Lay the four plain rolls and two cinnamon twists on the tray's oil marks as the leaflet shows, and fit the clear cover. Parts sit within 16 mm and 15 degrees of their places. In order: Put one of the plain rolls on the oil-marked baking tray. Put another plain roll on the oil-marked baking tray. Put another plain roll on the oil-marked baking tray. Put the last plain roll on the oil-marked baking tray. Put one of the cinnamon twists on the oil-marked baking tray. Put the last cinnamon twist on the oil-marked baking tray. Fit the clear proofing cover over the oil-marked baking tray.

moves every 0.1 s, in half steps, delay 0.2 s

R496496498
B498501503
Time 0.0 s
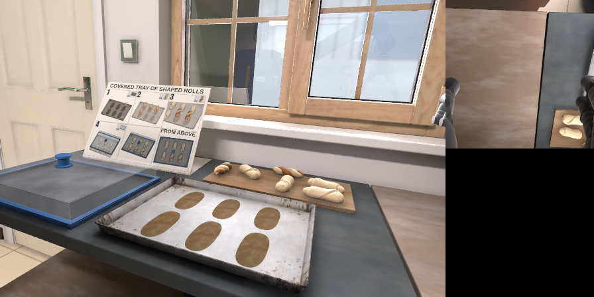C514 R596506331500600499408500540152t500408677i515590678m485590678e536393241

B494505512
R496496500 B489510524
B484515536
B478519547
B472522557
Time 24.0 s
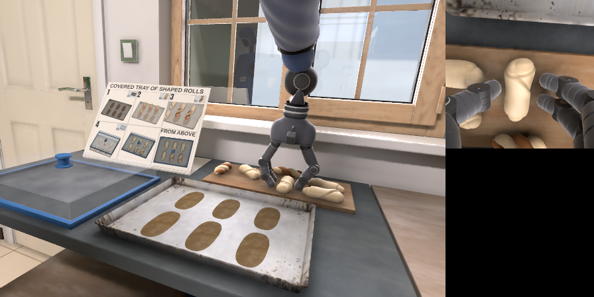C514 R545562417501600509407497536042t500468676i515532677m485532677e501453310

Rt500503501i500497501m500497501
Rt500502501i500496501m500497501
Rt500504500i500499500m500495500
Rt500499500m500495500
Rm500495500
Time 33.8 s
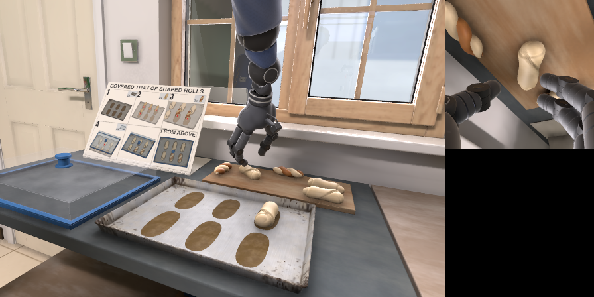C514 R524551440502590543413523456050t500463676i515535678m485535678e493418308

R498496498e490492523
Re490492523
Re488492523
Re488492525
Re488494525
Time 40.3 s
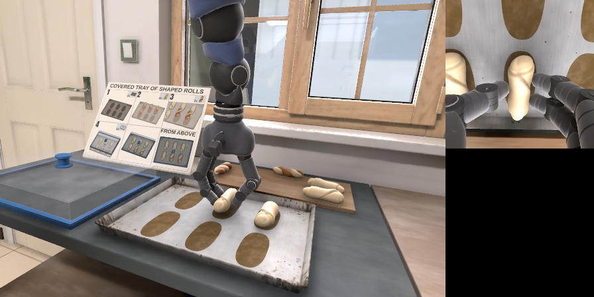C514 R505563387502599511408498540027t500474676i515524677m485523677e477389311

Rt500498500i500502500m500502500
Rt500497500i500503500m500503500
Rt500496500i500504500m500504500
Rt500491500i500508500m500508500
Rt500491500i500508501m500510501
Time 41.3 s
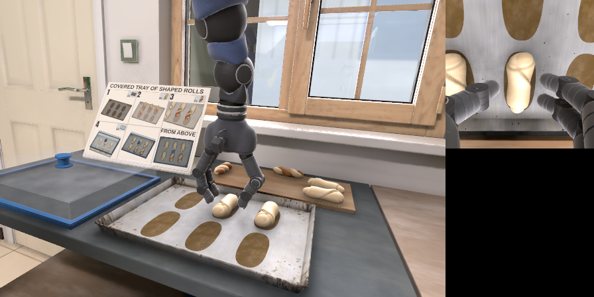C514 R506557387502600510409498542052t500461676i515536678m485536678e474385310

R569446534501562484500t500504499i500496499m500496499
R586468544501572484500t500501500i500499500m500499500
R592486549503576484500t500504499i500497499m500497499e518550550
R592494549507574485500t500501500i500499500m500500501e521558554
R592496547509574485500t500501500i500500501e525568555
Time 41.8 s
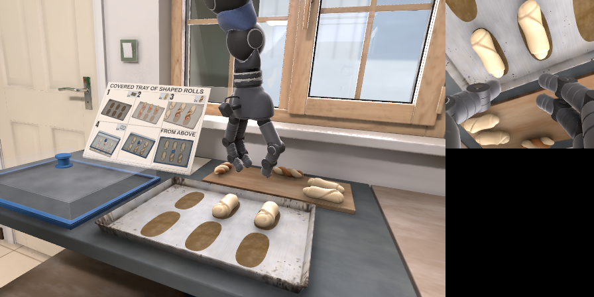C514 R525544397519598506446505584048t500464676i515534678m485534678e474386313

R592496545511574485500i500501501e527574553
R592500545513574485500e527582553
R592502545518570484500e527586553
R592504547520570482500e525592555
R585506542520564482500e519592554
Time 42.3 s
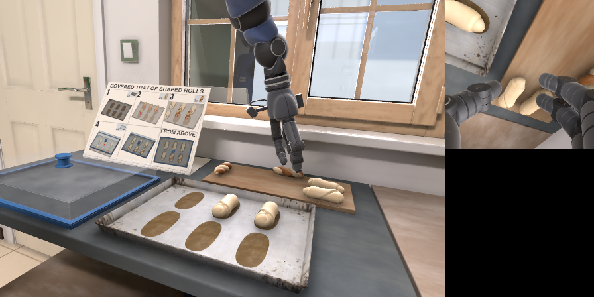C514 R550544410533595499512497599047t500465676i515534678m485534679e480403325

R575512535520558484500e515590552
R562518526517546486500
R543526516513530489500
R523526508509518493500
hold
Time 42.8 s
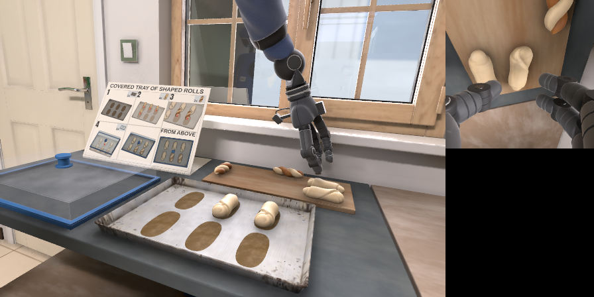C514 R569549419542591495554479581047t500465676i515534678m485534679e483422335

R500500498
hold
hold
R507496491498488500500
R513498487498480502500
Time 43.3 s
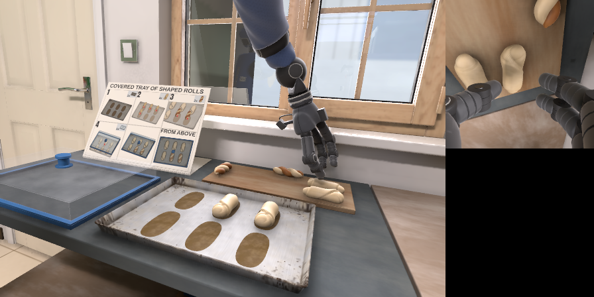C514 R570551420544590495556477579047t500465676i515534678m485534679e484424336

R511504489499484512500
R505514494500494524500
R502520496499500530500
R503524494499500530500
R502518496500500526500
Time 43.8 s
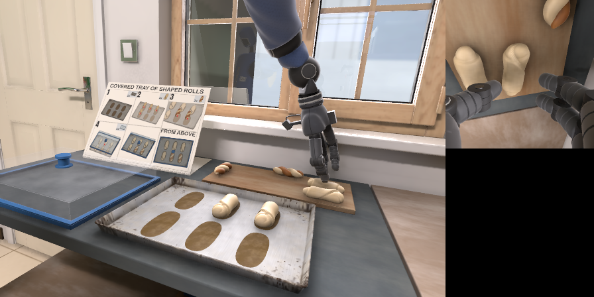C514 R573554419530595498551486585047t500465676i515534678m485534679e486429335

R500512496500500522500
R498510496500500520500i500499499m500499499e484548547
R500514500501500514500t500503500i500497499m500496499e482542545
R502516502501500508500i500495500m500495500e486546539
R500510500t500504500m500495500
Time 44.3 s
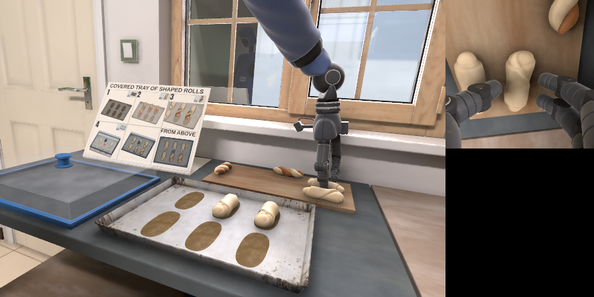C514 R573560419511599497553497585045t500465676i515533678m485532678e484439344

R498504496t500499500i500496500m500495500
Ri500495500m500495500
Ri500495500m500495500
Ri500495500m500495500
Ri500495500m500495500
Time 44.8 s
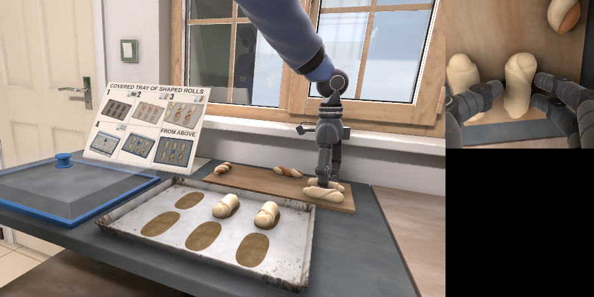C514 R574562420509600497553497585037t500466676i515526678m485525678e484442345

Ri500495500m500495500
Ri500499500m500495500
Rt500502499i500499499m500499499
Rt500506499i500497499m500498499
Rt500509498i500494498m500496498
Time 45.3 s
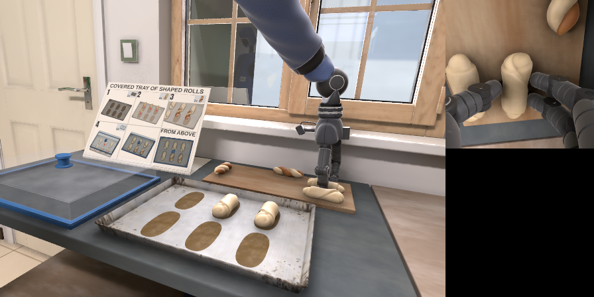C514 R574562420509600498553497585033t500466676i515523678m485521678e484442345

hold
Rm500494498
Ri500494498
hold
hold
R495492493
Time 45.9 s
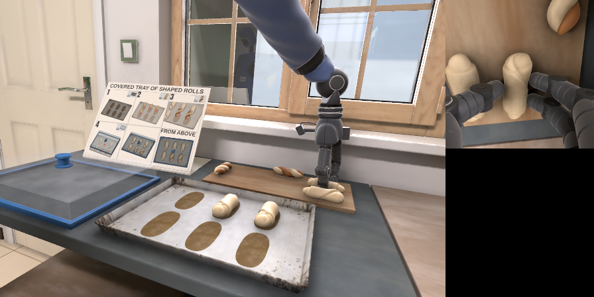C514 R574562420509600497553497585029t500468676i515521677m485519677e484442345

hold
R495494493
hold
hold
R494488495
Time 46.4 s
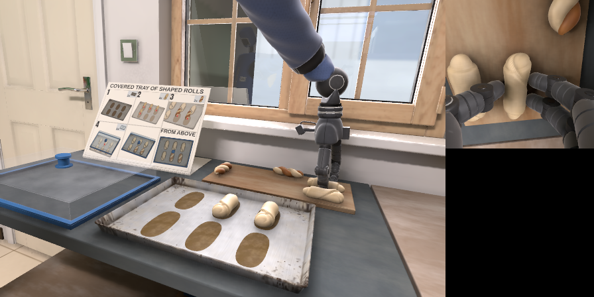C514 R574562420509600498553497585028t500469676i515520677m485519677e484441345

R494466495
R492444495
R487446493500496500500
R479460490502490498500
R477470490502486496500
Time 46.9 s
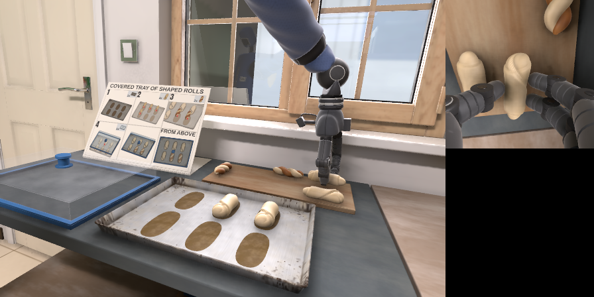C514 R572554420509600498552497586028t500469676i515520677m485518677e484436343

R475470490502486498500
R475468492500486498500
R475470492500486496500e495470491
R467476489502482496500e495460486
R459482486502478498500e494458479
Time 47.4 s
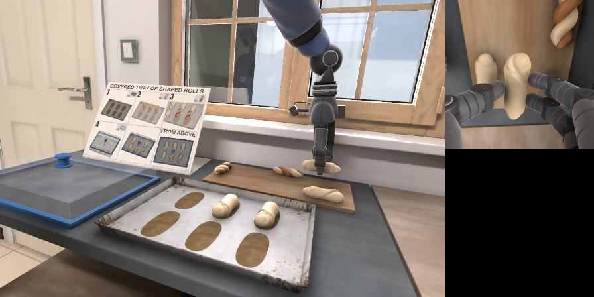C514 R567547418512599501540494592028t500469676i515520677m485518677e486425333

R457484486504478498500e496462476
R457486486504478496500e500470474
R451486485504474496500
R434490480505466494500
R416492476505456494500
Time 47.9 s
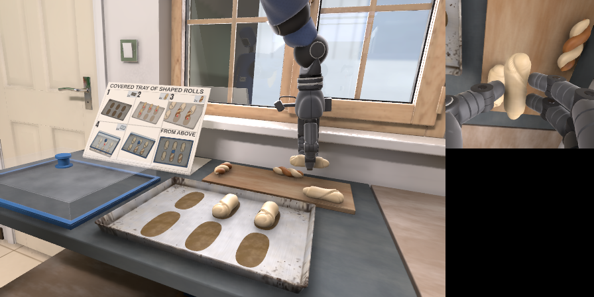C514 R556544415515599507519490598028t500469676i515520677m485518677e485411322

R404492473505450492500e490450459
R400494473503448490500e483450466
R396496472503446490500e483452470
R398498475503446490500t500506499i500496499e482458476
R400496473501448488500e480460480
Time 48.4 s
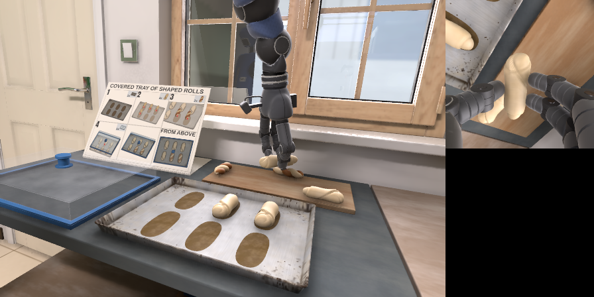C514 R531544409518597517473488596028t500469676i515520677m485518677e481394309

R398498471501448486500e477464486
R396496472501448486500e477464490
R398498473499448486500e478470494
R400504473499450484500e482476498
R406508475499452484500e484484505
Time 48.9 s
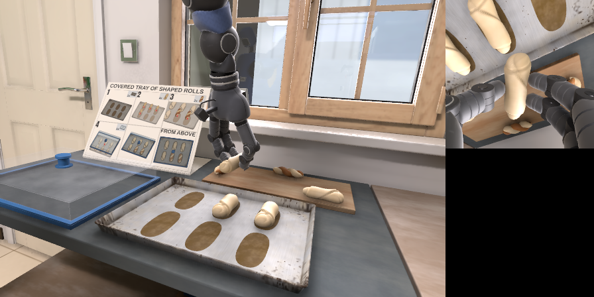C514 R504544403520594527430494571027t500469676i515520677m485518677e473381304

R416516476499456486500e491494511
R430522479499462486500e499504514
R449530485501474490500e510518519
R469534491500484496500e516526520
R486522495500492498500
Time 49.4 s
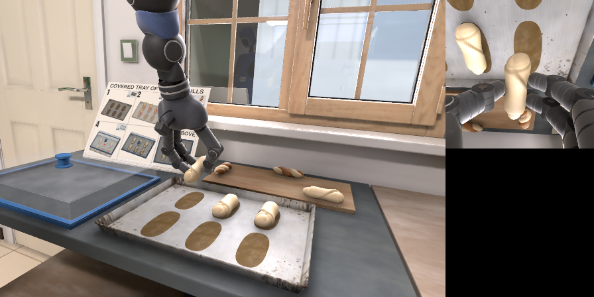C514 R484549398522591534409506541027t500470676i515520677m485518677e470379307

hold
hold
hold
hold
hold
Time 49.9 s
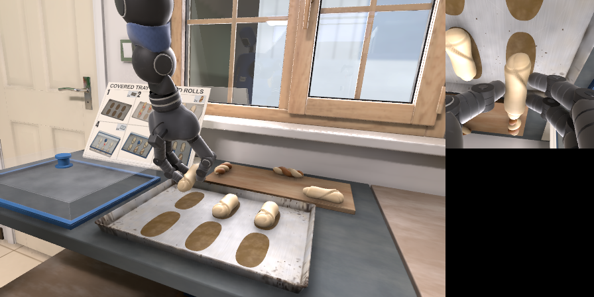C514 R482553398521591535408507538027t500470676i515520677m485518677e471380308

R500498498
R502500500
hold
hold
hold
R498510496487500511500
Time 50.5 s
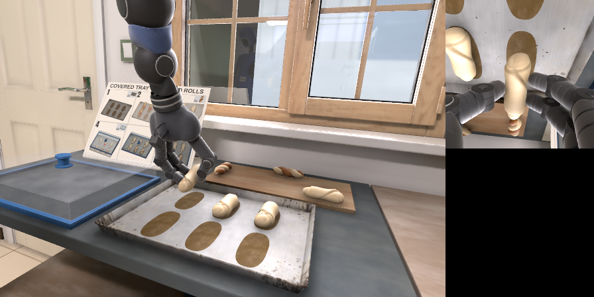C514 R483553398521591535408507538027t500470676i515520677m485518677e471381309

R499524494474502520500
R500532496468502525500
R500530498470502525500
R500528498478502518500
R498522498487500509500t500505499i500497500
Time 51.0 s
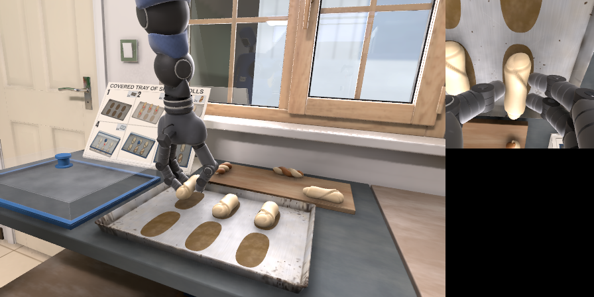C514 R482560397505599515408499539027t500470676i515520677m485518677e473387315

R496512496494500503500t500502500i500499500m500499500
R498502498t500499500i500501500m500501500
R500498498t500498500i500502500m500502500
R500498498t500497500i500503500m500503500
Rt500496500i500504500m500504500
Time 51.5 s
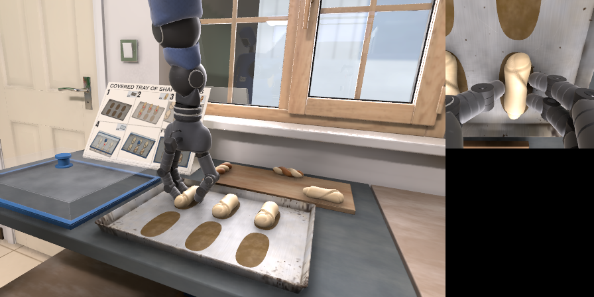C514 R482564397501600509408497539031t500468676i515522678m485520677e474391319

Rt500491500i500513500m500515500
R498494498i500513500
R498470498t500497500m500511500e492488499
R502442498500498500500t500502500e481468490
R518422498501488494500e469454485
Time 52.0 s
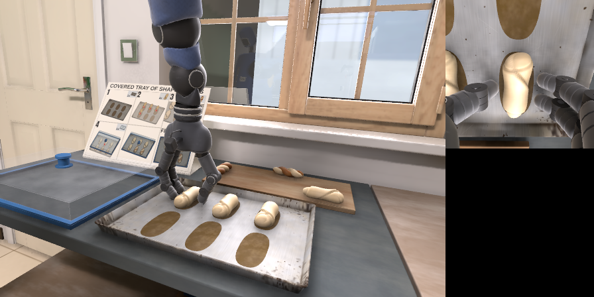C514 R482562397501600509408497539052t500459676i515535678m485534678e473389318

R538418499503474488500i500499500e463450489
R566432504500460482500t500501500i500498500m500499500
R588456506494452475500t500501500i500499500m500500501
R598480507490448475500t500503500i500498500m500498500
R602490507488446477500t500501500i500501500m500500501e472506560
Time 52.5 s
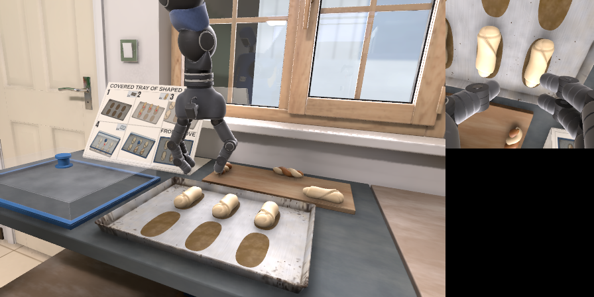C514 R496545398511599510401510513050t500462676i515535678m485535678e463376318

R604494506486446479500e476514566
R604496506486448479500i500501500m500501500e480522566
R602496505486448479500
R602498505484448480500
R604498506482450482500
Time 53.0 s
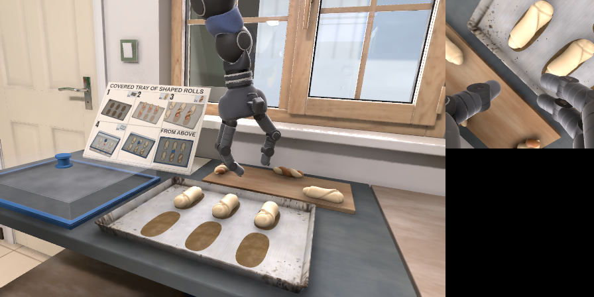C514 R524544400526597506411526462049t500463676i515535678m485535678e456378333

R602498505482450482500e494546566
R602500503482450482500e496552566
R600504505480450482500
R590510504481456486500
R576514501483462488500
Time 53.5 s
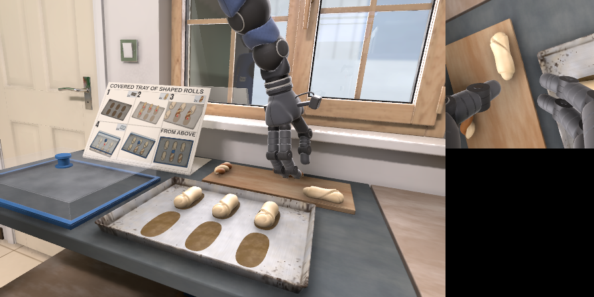C514 R553545402537593502443525421049t500463676i515535678m485536678e453388349

R556520499489472491500
R534526499495484493500
R516518497498492496500
hold
R498496498500500498500
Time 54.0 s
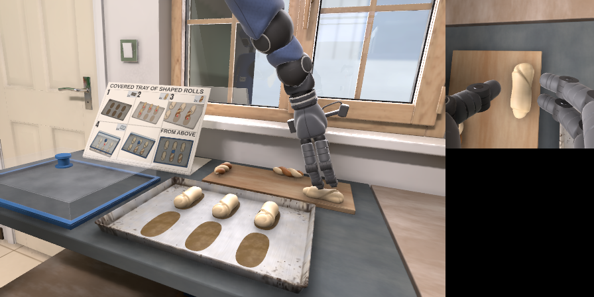C514 R567551403542591501464518409049t500463676i515535678m485536678e456398355

hold
hold
R500508500499500512500
R500518500496500526500
R502522500493500532500
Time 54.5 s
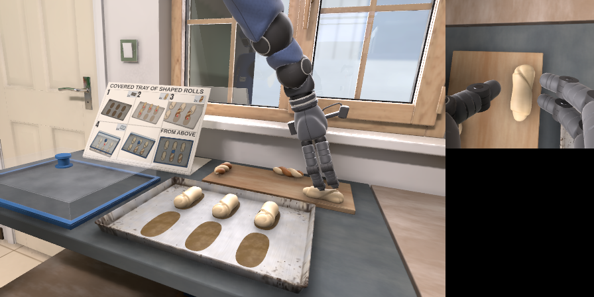C514 R566552403538593500463515408049t500463676i515535678m485536678e457399355

R502520502493498532500
R502518502493498532500
R502516500495500530500t500504500i500496500m500496500
R500518498496500522500t500502500i500498500m500498500
R500520496499500512500t500505499i500496499m500496499
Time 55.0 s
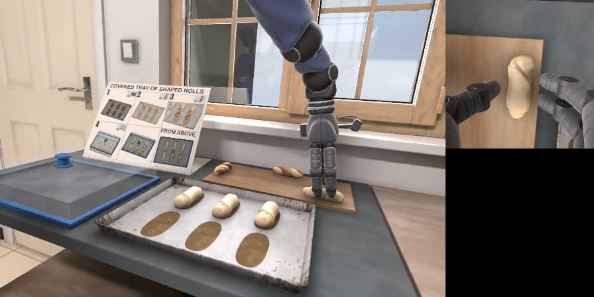C514 R566558404513599495461500408048t500464676i515535678m485535678e469412350

R498514498501500506500t500504500i500495500m500495500
R498504498
Rt500503501i500496501m500496501
R496498498t500504500i500496500m500495500
Rt500504500i500495500m500495500
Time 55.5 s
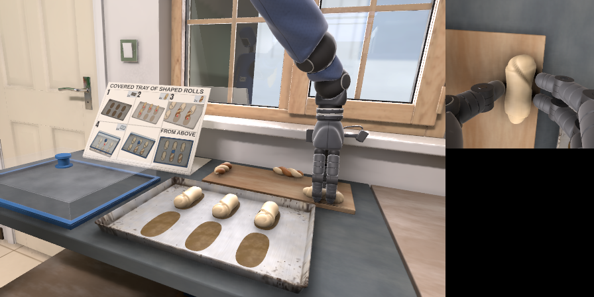C514 R567562404507600494461497408037t500469676i515529678m485529678e472417349

Rt500499500i500499500m500494500
Rt500501500i500499500m500499500
Rt500505499i500497499m500497499
Rt500509498i500495498m500496498
Ri500494498m500495498
Rt500508497i500494498m500494498
Rt500508498
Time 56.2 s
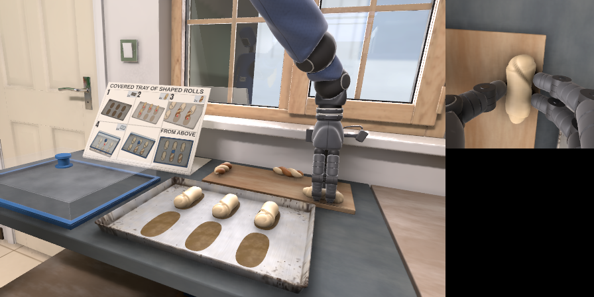C514 R567562404507600495462498408031t500472676i515526678m485525678e472417349

Ri500494499
hold
R498492496
R496468496
R490440495500502498500e486478505
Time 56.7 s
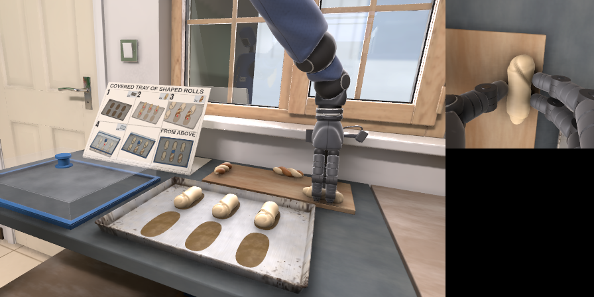C514 R566562404507600495461498408028t500474676i515525678m485524677e472417349

R467420489505516492500e470440499
R438422478509530489500e463414483
R420440471513538489500e469410461
R413466464517540492500t500506498i500494498m500495499e483424448
R407486461520542496500e494436439
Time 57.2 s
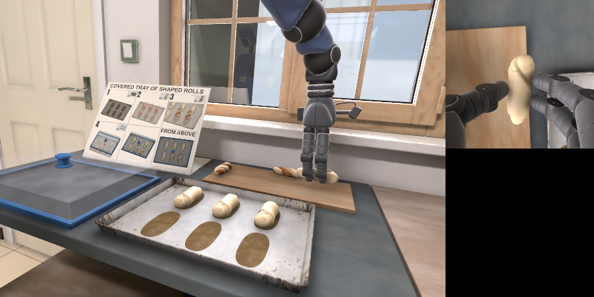C514 R556545400513599499445507417027t500474676i515525678m485524677e463395343

R401494461522544500500e500446432
R395496458522546502500
R393494458520546504500
R395494460520546506500
R395496460519546508500e508476438
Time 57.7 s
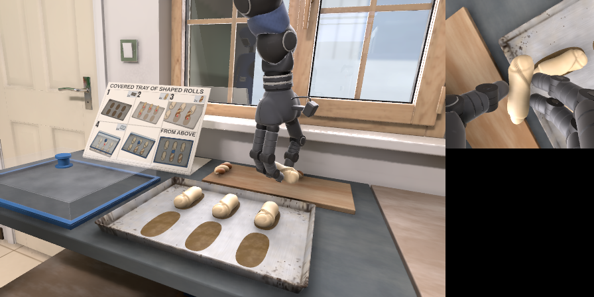C514 R529544390518597513417522449027t500475676i515524678m485523678e461376323

R395498458519546508500e503478444
R397496458517546510500e505482446
R395498458517546510500e507488446
R397498458517544510500e506490452
R395502460519544512500e510496459
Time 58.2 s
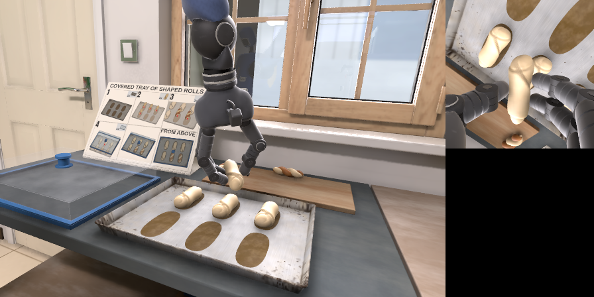C514 R499544379520595524402521497027t500475676i515524678m485523678e460368305

R401504461519542512500e513500467
R409514464517540512500e529518465
R421522469513534511500e539530473
R444530477509524509500e537536495
R463536487507516507500e533536513
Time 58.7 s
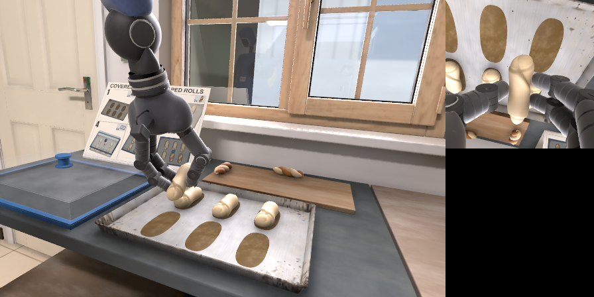C514 R477547371521593531406511532027t500475676i515524678m485523678e464368295

R481526492e523530514
hold
R498496498500500500500
hold
R498498498
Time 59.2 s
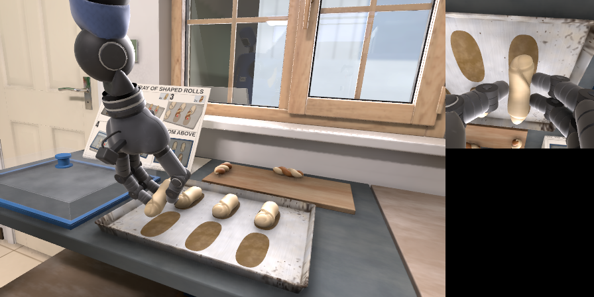C514 R472553369521592532408507540027t500475676i515524678m485523678e468373297

R500508498489500507500
R502522498476500520500
R502532498467500527500
R502532498465500529500
R502528498470500523500
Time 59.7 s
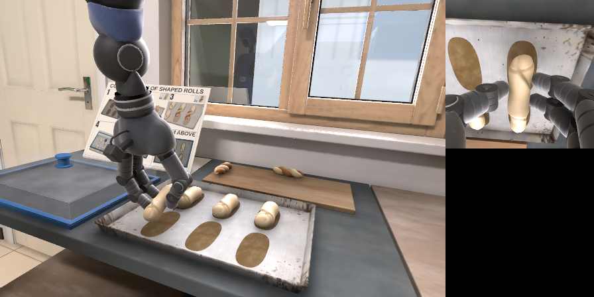C514 R472559369507599515408501539027t500475676i515524678m485523678e469376302

R500524498476500516500i500495499
R498516498487500507500t500503500i500498500m500498500
R498506498t500499500i500501500m500501500
Rt500498500i500502500m500502500
Rt500497500i500503500m500503500
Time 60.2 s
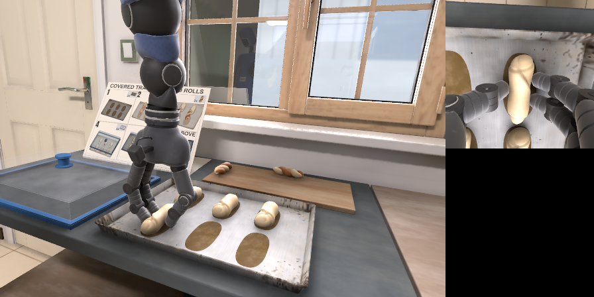C514 R472564368498600501408497539028t500474676i515525678m485524678e471382310

Rt500496500i500504500m500504500
Rt500491500i500509500m500510500
Rt500491500m500509500
R498480498i500506500m500507500
R498452498i500503500e481472490
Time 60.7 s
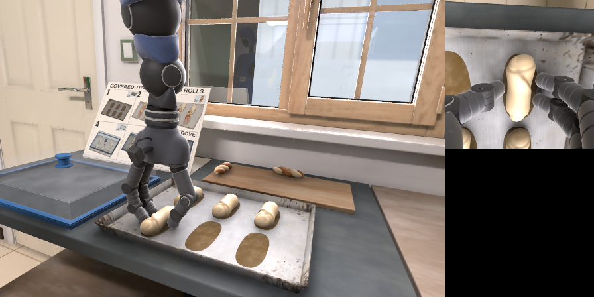C514 R472564368498600501408497539045t500465676i515533678m485533678e471382310

R503428508502500498500m500502500e472458479
R512416527508500497500i500499500m500499500e473460469
R521426552512500495500t500502500e482474476
R531448573513502491500t500505499i500496499m500496499e494494501
R538472588513502491500t500501500i500499500m500499500e506514525
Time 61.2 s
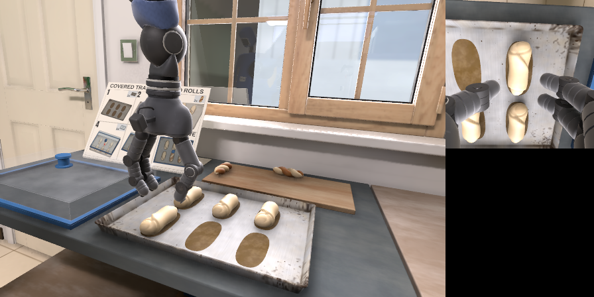C514 R475547375500600507408498539050t500462676i515535678m485535678e464371303

R540488594513502491500t500504500i500497500m500497500e513526533
R538494594513502489500t500499501i500501501m500501501e517534538
R538494592515502489500e516536540
R538496590515502491500i500501500m500501500
R540496592515502491500
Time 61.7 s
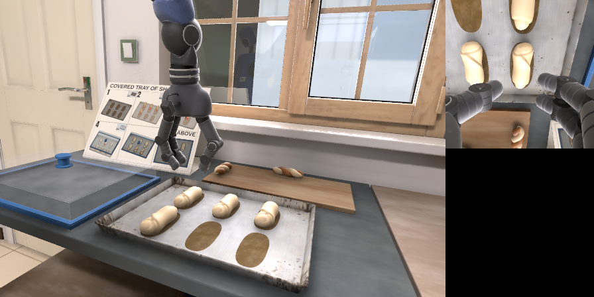C514 R487544402509598518409501541046t500465677i515534678m485534678e466376311

R540498594515502489500
R540498594515500489500e514542547
R538500594515500491500
R538500590515502491500
R535506582513502491500
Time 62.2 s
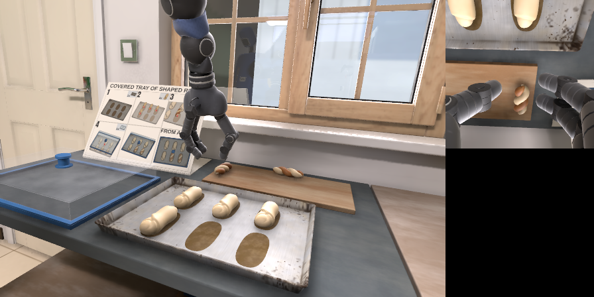C514 R497544426516595528409503542047t500465677i515534678m485534678e469385322

R530510571513502491500e514550543
R523520554511500493500
R515524536
R508520517504500498500
R503508506
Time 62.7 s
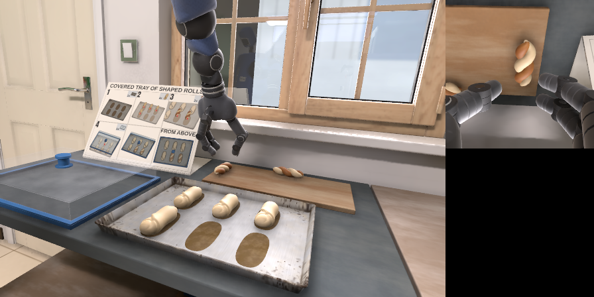C514 R504549444521591535410504543047t500465677i515534678m485534678e472396331

R498498498502500498500
R496496496
hold
R498504498494500503500
R496514498485500511500
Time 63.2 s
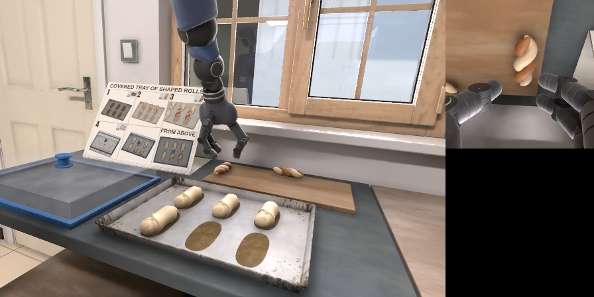C514 R505551445522590537410505543047t500465677i515534678m485534678e472397332

R496520498478500516500
R496520498476500520500
R498518498476500518500
R496516498476500518500t500501500i500499500m500499500
R496518498481500514500t500502500
